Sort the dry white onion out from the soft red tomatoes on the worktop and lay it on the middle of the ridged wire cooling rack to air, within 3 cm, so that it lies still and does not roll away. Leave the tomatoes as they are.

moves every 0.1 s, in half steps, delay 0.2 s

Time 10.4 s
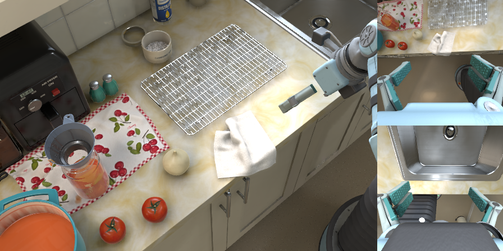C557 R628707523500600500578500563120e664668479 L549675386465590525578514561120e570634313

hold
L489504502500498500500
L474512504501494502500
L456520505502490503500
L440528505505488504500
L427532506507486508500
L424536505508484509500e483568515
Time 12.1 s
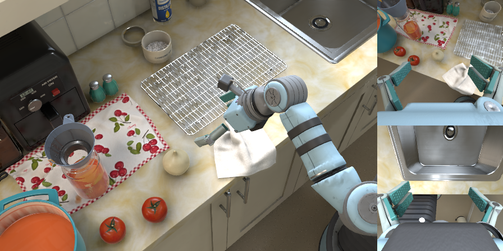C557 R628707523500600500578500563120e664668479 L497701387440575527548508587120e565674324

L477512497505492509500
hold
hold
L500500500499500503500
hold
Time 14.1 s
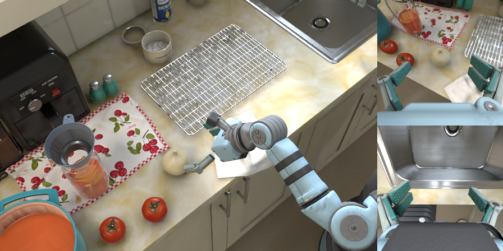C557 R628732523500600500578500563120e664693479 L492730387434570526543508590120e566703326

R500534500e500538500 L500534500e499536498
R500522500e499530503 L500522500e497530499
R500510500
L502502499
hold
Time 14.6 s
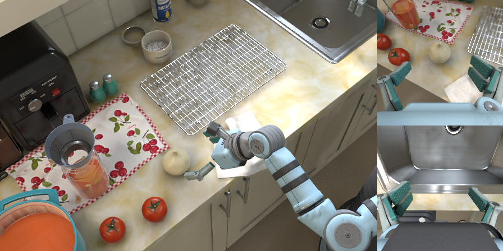C557 R628740523500600500578500563120e664701479 L491737387434570526543508590120e566711326

L503502501
hold
L497504502500500500482
L484516505
L471530510
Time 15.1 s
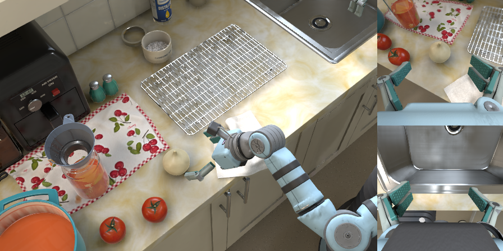C557 R628740523500600500578500563120e664701479 L491738387434570526543508590115e566711327

L460544514
L453550518
L457546518501500502500
L465538516
L472530512
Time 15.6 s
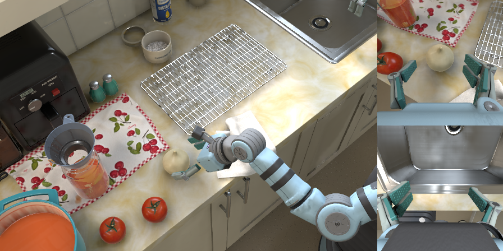C557 R628740523500600500578500563120e664701479 L480749391435571526544507590102e566721341

L481522507
L490512503
R502500499
hold
L500500500500500500460
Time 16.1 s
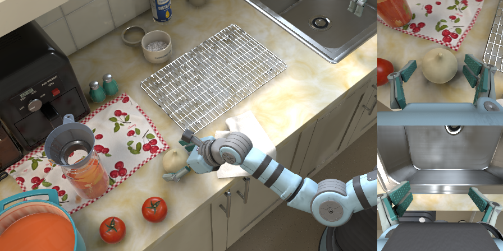C557 R628740523500600500578500563120e664701479 L476753393434571526543507590102e565722347

L500500500500500500460
L500500500500500500460
L500500500500500500460
L500500500500500500460
L500500500500500500490
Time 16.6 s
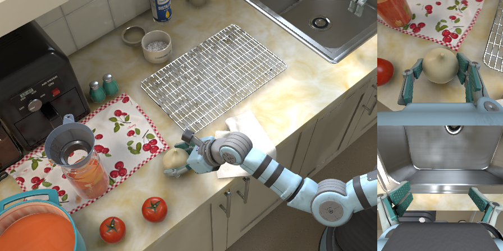C557 R628740523500600500578500563120e664701479 L476753393434571526543507590070e565722347

L500494500500500500490
L500472500500500500490
L501448502
L504428511
L508420521
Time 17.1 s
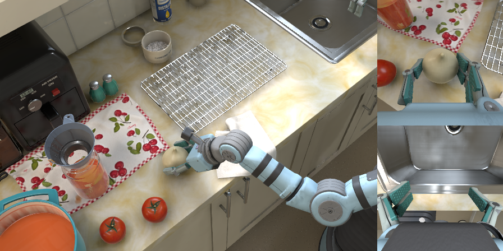C557 R628740523500600500578500563120e664701479 L476746393434571526543507590070e564720347

L511438526
L509460527
L506480518
hold
L500498500
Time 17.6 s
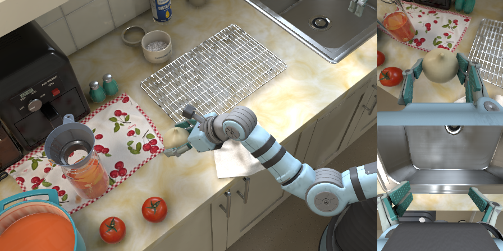C557 R628740523500600500578500563120e664701479 L478735399434571526543507590070e562717352

hold
L503498505
L511498526501506502500
L519498552501514502500
L528496576501522502500
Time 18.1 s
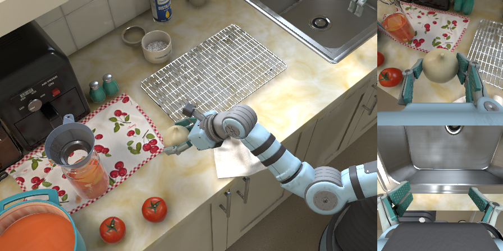C557 R628740523500600500578500563120e664701479 L479735402435570528546507588070e562718354

L536496593501526502500
L538496601501528502500
L538496605503530501500
L539496607503530501500
L540494604501530502500
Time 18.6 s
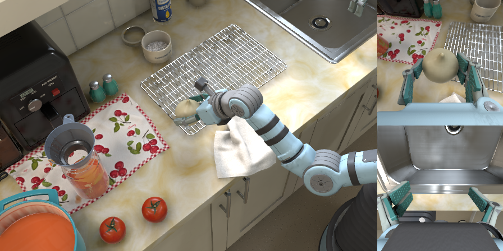C557 R628740523500600500578500563120e664701479 L488734426442570542564507576070e564720368

L540494604503530501500
L540496604503530501500
L540498604503530501500
L539502598501528502500
L536520593501522502500
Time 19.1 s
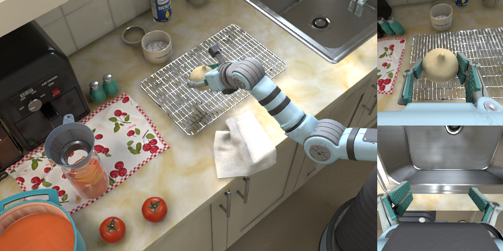C557 R628740523500600500578500563120e664701479 L498734454455569557583507556070e568716387

L531540577503514501500
L518552543503508501500
L506554510
L501544497
L500530496
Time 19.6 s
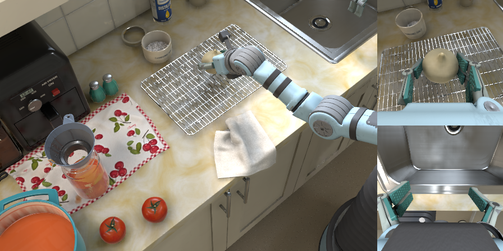C557 R628740524500600500578500563120e664701479 L504745470463569562589508545070e572712396

L501514497
hold
hold
hold
L499500498500500500540
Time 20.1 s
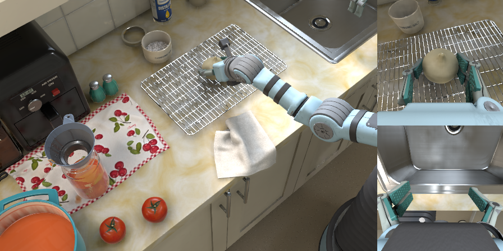C557 R628740523500600500578500563120e664701479 L504749470462569562589507545070e572713396

L499500498500500500540
L501500497500500500540
L502500499500500500536
hold
hold
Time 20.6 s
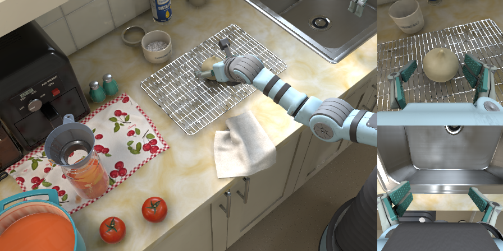C557 R628740523500600500578500563120e664701479 L504749470462568562589507545120e572713396

L502496496
L510480482
L519460466
L530440452
L535426445
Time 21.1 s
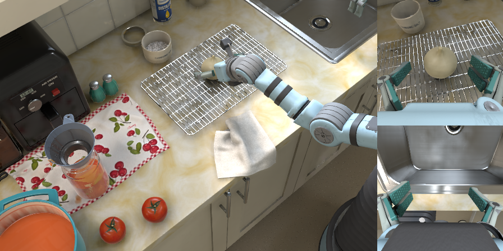C557 R628740523500600500578500563120e664701479 L507743465462568562589508546120e573718392

L533418446
L527422454
L519438468
L511456480
L506476490
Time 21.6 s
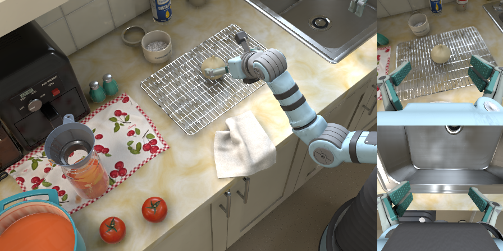C557 R628740523500600500578500563120e664701479 L514724453461568563589508546120e570722383

hold
hold
hold
hold
hold
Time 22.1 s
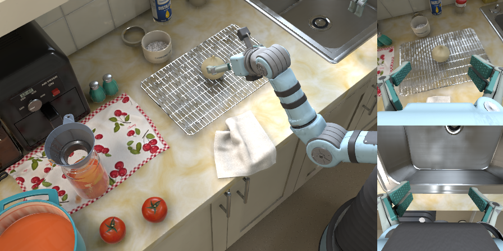C557 R628740523500600500578500563120e664701479 L515722452462568562589507545120e569720383

hold
hold
hold
hold
hold
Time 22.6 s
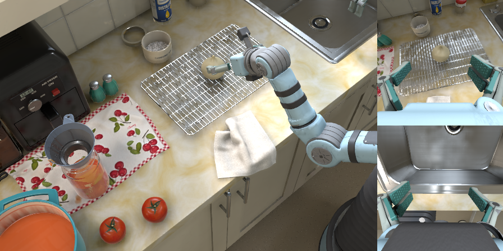C557 R628740523500600500578500563120e664701479 L515722452462569562589507545120e569720383

hold
hold
hold
hold
hold
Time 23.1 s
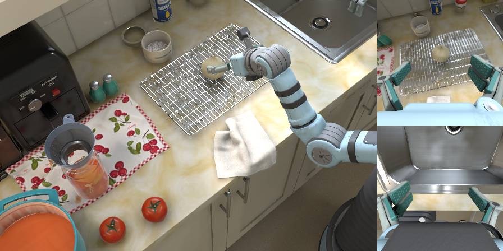C557 R628740523500600500578500563120e664701479 L515722452462569562589507545120e569720383

done
